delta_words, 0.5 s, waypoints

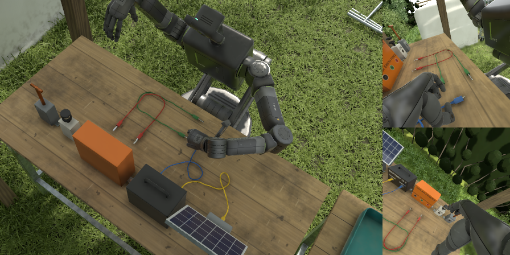R -173 1074 1042, 0 100 0, -56 0 -83, 96, tips 15 -12 123, 21 106 124, 4 106 125, -13 107 122, -28 104 102. L 127 1476 818, 20 93 32, 85 0 -52, 16, tips 17 -25 107, 17 -69 107, 7 -44 74, -10 -40 66, -21 -39 59. Base. Camera 1527, 5 86 51, 100 -6 0

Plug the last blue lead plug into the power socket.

R right 0 tipaway 0 L right 12 down 55 away 21 cw 1 open 1t500500500i500500500m500500500r500500499l500500499 B500500500
